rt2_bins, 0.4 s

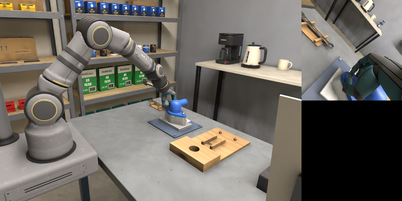R 595 31 893, 0 1 -100, 100 0 0, 3, tips 15 27 90, 15 49 92, 6 37 63. Base. Camera -43 -661 1266, 57 75 -34, 80 -60 2

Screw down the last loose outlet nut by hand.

0 128 128 128 128 128 128 227 124 125 128 131 133 129 128 128 128 128 128 128
